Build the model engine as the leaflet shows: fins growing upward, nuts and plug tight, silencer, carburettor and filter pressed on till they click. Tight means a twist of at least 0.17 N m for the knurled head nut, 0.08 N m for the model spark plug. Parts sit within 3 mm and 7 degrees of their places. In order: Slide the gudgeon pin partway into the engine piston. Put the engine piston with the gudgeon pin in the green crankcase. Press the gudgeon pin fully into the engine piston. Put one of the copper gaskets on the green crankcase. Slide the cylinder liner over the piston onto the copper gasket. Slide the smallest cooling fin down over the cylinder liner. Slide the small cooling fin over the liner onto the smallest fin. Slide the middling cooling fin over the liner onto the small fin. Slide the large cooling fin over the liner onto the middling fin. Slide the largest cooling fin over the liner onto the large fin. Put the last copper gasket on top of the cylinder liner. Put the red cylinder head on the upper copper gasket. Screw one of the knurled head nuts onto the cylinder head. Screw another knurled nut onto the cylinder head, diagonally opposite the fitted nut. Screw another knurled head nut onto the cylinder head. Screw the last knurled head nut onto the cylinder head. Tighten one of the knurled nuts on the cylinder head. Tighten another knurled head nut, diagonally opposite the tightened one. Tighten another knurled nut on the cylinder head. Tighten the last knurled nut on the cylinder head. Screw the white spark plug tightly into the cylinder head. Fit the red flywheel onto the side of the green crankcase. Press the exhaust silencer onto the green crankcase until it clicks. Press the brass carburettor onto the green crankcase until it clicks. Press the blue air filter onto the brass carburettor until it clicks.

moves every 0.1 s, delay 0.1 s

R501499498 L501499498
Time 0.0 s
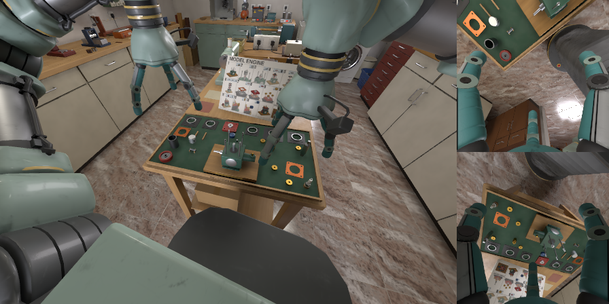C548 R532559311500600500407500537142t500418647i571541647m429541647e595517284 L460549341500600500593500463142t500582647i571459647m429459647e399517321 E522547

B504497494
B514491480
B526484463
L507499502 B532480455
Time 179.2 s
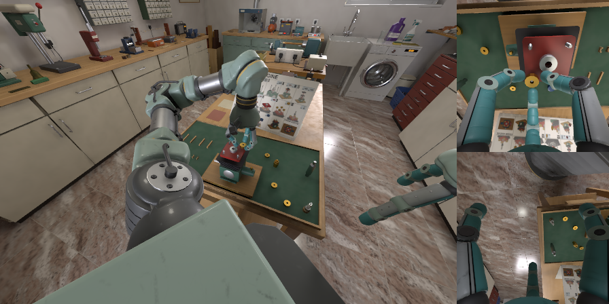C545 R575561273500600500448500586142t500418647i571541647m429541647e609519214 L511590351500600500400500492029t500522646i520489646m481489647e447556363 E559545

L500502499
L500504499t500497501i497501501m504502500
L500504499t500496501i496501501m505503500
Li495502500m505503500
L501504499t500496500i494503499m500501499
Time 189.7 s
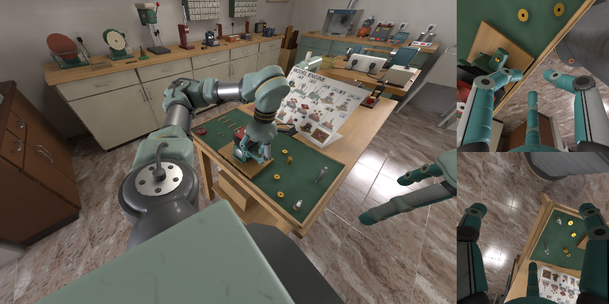C545 R575561273500600500448500586142t500418647i571541647m429541647e609519214 L525597340499600500546500411038t500527647i523487646m477486646e464557367 E559545

L521518482500451500500
L521517482500450500500
L521518481500450500500
L521518481501450500500
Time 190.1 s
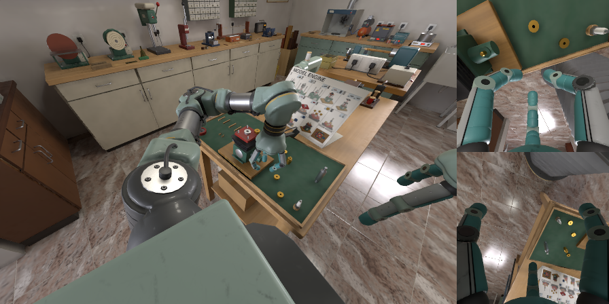C545 R575561273500600500448500586142t500418647i571541647m429541647e609519214 L532603335500600499587500450038t500527647i523487646m477486646e474564367 E559545

L521518481501451500500e530517496
L521517481500451500500e528511496
L521517482500451500500e527510495
L521517482500451500500e527512494
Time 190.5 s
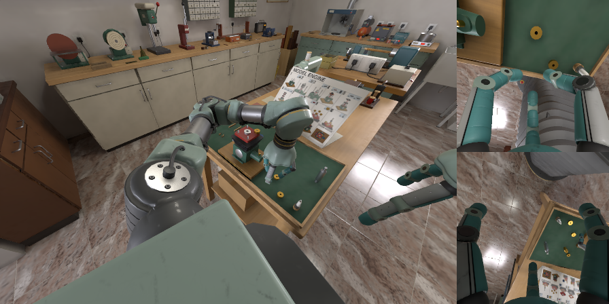C545 R575561273500600500448500586142t500418647i571541647m429541647e609519214 L538609329500600500600500498038t500527647i523487646m477486646e481569365 E559545

L520517482500453500500e525512494
L517515484500460500500e522509494
L513511487500468500500
L508506492500481500500
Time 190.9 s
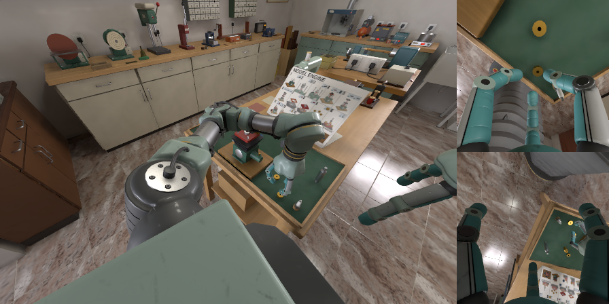C545 R575561273500600500448500586142t500418647i571541647m429541647e609519215 L545615324500600500587500550038t500527647i523487646m477486646e490572364 E559545

hold
L501499499501497499500
L500498499
hold
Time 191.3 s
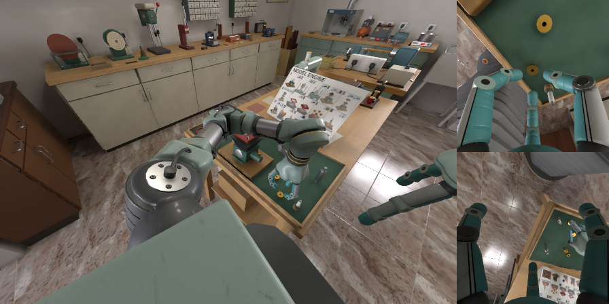C545 R575562274500600500448500586142t500418647i571541647m429541647e609519215 L547617322500600500577500564038t500527647i523487646m477486646e492574363 E559545

L499498498500500500500
L499503499
L499511499
L499519500
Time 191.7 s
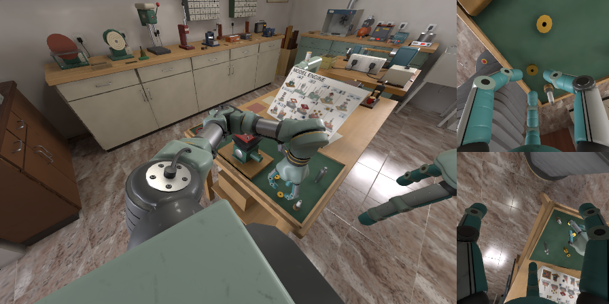C545 R575562274500600500448500586142t500418647i571541647m429541647e609519215 L547618322500600500577500564038t500527647i523487646m477486646e492574363 E559545

L499522499
L500521499
L499519499
L500514499500500500500
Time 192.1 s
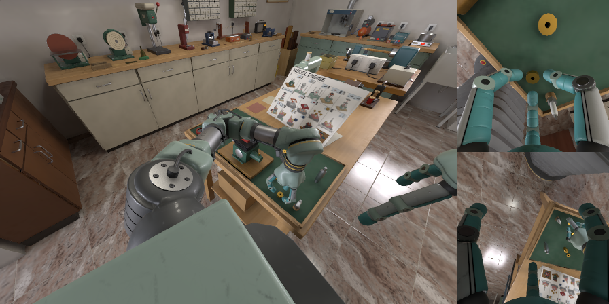C545 R575562274500600500448500586142t500418647i571541647m429541647e609519215 L547625322500600500577500564038t500527647i523487646m477486646e491578362 E559545

hold
hold
hold
Lt500495500i496502500m503502500
hold
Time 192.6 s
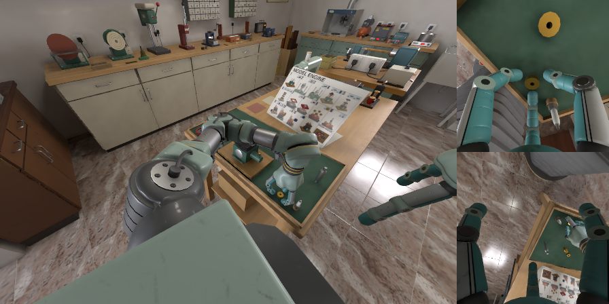C545 R575562273500600500448500586142t500418647i571541647m429541647e609519215 L547628323500600500577500564037t500527646i523487646m477486646e490580361 E559545

Lt500495500i496502500m503502500
Lt500495500i496502500m503502500
Lt500495500i496502500m503502500
Lt500495500i496502500m503502500
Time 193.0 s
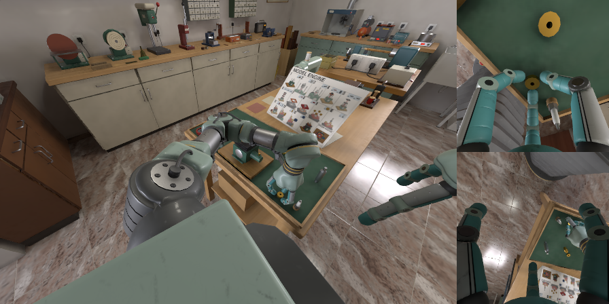C545 R575562274500600500448500586142t500418647i571541647m429541647e609519215 L547628322500600500577500564026t500520647i518489646m481489646e490580361 E559545

Lt500495500i496502500m503502500
Lt500499500i496503500m504502500
Lt500498499i497502499m502501499
Lt500494496i492505495m507504496
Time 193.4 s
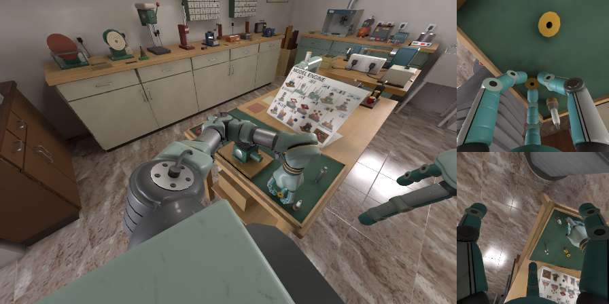C545 R575562274500600500448500586142t500418647i571541647m429541647e609519215 L547628322500600500577500564021t500517647i516491647m483490647e490580361 E559545

Lt500489494i487507492m512507493
Lt500489495i487508492m513508493
Lt500490496
Li488507494
